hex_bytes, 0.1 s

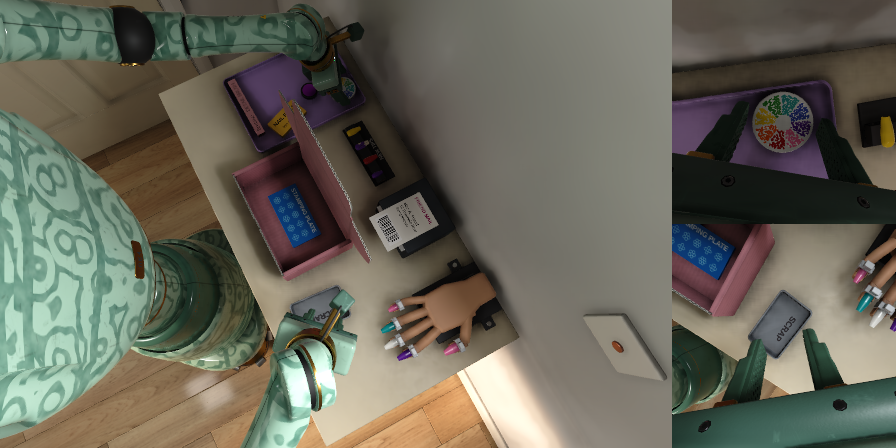R -23 733 -5, 10 94 32, 95 1 -30, 37. L 11 867 506, 37 93 4, 12 0 -99, 67. Base. Camera 897, 0 98 21, 100 0 0

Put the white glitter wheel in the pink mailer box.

800800800800800800A9B7F47FF820800800800646800800800
